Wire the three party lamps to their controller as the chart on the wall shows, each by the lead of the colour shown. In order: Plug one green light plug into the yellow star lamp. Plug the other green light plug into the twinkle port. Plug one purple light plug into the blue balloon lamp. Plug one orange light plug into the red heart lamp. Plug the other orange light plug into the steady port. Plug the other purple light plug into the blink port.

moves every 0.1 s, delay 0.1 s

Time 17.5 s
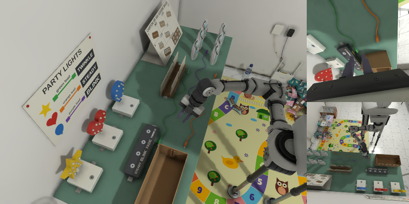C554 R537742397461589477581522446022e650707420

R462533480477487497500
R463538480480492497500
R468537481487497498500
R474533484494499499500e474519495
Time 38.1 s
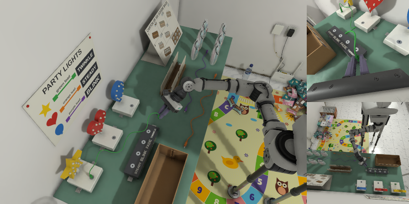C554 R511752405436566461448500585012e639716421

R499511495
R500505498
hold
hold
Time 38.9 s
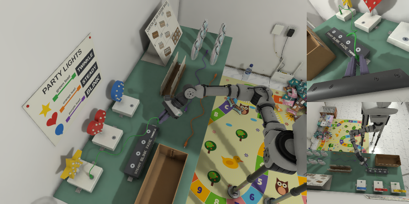C554 R511756404434564461449500586012e640718421

R488502493
R483504490
R480506489
R479508488
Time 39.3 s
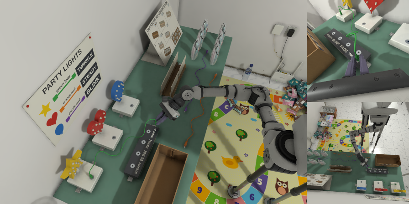C554 R506757401434564461449500586012e635718421

R481509489
R487509492e487501500
R492509495e492501500
R496508498e496501500
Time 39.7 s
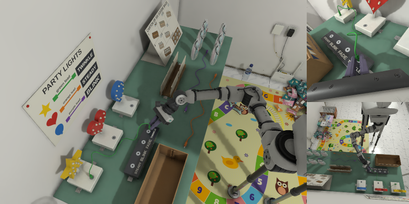C554 R499761397434564461449500586012e628719422

R498507499
R500506500
R500507500
R501509500
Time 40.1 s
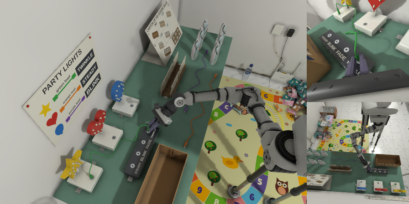C554 R497764396434564461449499586012e626720421

R501511500
R500514500
R500516500
R500514500500500498500
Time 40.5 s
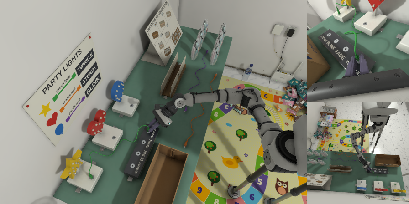C554 R497765396433563461449499586012e627722421

hold
hold
R500507500
R500503500
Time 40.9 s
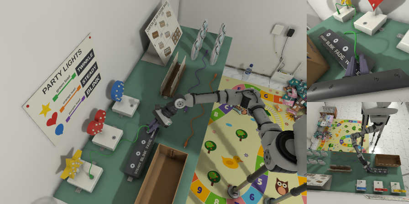C554 R497766396432562461449499586012e627724421

R500500500
R500498500
hold
hold
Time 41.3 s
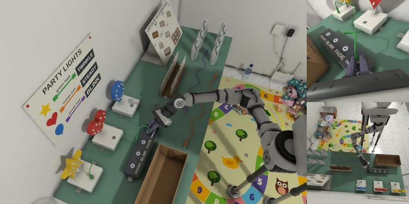C554 R497766396434564461449500586012e626722421

R501498500500500500517
hold
hold
hold
hold
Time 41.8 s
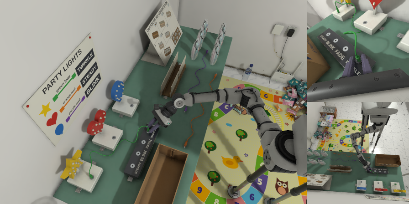C554 R497765396434564461449500586028e626722421

hold
R502498502
R507493505
R516484510501499500500
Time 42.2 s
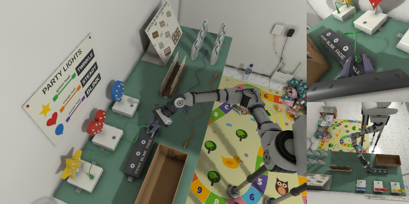C554 R498765397434564461449500586029e627722421

R527474515502499501500e527487501
R533469521510495504500e535483500
R533470523523489508500e534480499
R527474522533484511500e530480498
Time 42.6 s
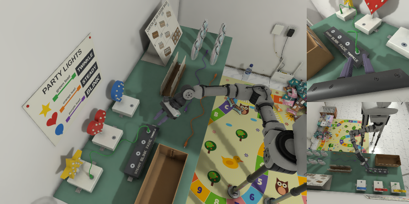C554 R511752405433566467443482580029e641714421

R521479519538481511500
R518483517540479509500
R517488516540478507500e518486496
R516491516540476506500e518486496
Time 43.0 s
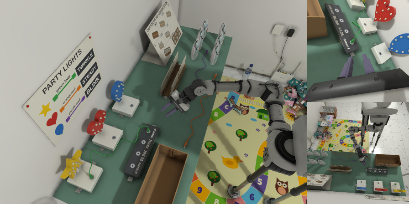C554 R519745412430570483431441543029e649709420

R517493516539475504500e518488496
R517495515537473502500e516491496
R517496516536471500500e513493496
R518500515534468498500e512497497
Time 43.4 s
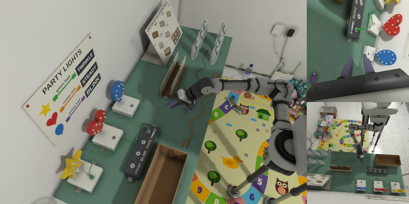C554 R527742420430571497433433469029e658704418

R517500516532466497500e509500497
R517500516529463496500e506503498
R518501515526461496500
R517503515523459497500e497507501
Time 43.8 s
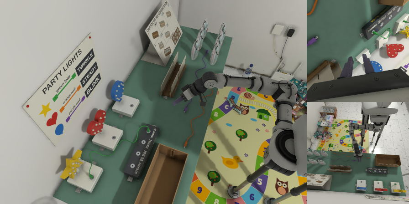C554 R534742426435576494457457420029e661704417

R517504515520458497500
R517503514517456498500
R518504514514455500500e484511505
R519507514510455502500e480509506
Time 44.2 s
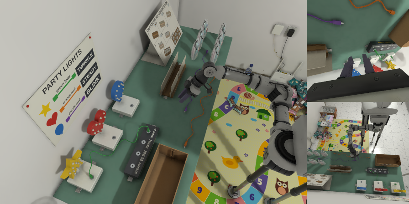C554 R542744433448582475524485404029e656710418

R519507515507454504500e477508506
R520510515504454506500e471510507
R522515515501456508500e471510506
R518522510499463508500
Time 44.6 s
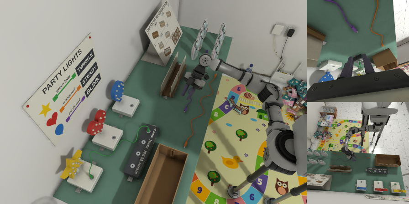C554 R551748440467580450579495439029e646714421

R510528501498473507500
R502528495499484504500
R499522494500493502500
R499512495
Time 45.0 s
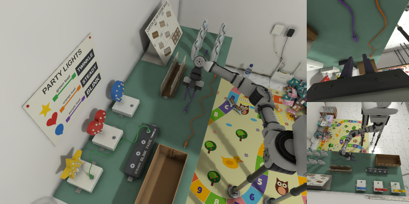C554 R553758439476576440593500463029e640720421

R499505498
R499501500500500499500
hold
R500500500
